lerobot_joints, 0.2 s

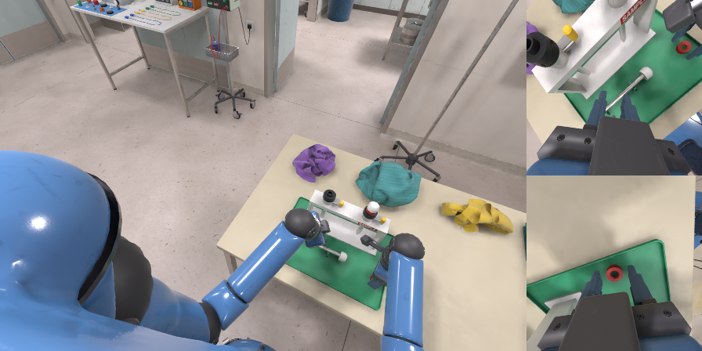R joints -8 12 82 0 -94 108, 510 -158 26, 0 0 -100, -98 17 0, 48. L joints -19 0 108 3 -77 -37, 518 54 120, 47 -21 -86, -76 -59 -27, 28. Torso joints 795. Base. Camera 98 36 867, 56 30 -77, 47 -88 0
{"right_j1.pos": -7.6, "right_j2.pos": 12.5, "right_j3.pos": 81.7, "right_j4.pos": 0.0, "right_j5.pos": -94.3, "right_j6.pos": 107.6, "right_grip.pos": 51, "left_j1.pos": -19.0, "left_j2.pos": 0.3, "left_j3.pos": 108.0, "left_j4.pos": 2.7, "left_j5.pos": -77.2, "left_j6.pos": -36.7, "left_grip.pos": 30, "t1.pos": 795.4, "forward.pos": 0.0, "left.pos": 0.0, "turn_left.pos": 0.0}

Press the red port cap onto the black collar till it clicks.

{"right_j1.pos": -7.6, "right_j2.pos": 12.4, "right_j3.pos": 80.8, "right_j4.pos": 0.0, "right_j5.pos": -93.3, "right_j6.pos": 107.6, "right_grip.pos": 51, "left_j1.pos": -19.0, "left_j2.pos": 0.2, "left_j3.pos": 108.0, "left_j4.pos": 2.7, "left_j5.pos": -77.2, "left_j6.pos": -36.6, "left_grip.pos": 30, "t1.pos": 795.4, "forward.pos": 0.1, "left.pos": 0.1, "turn_left.pos": 0.0}
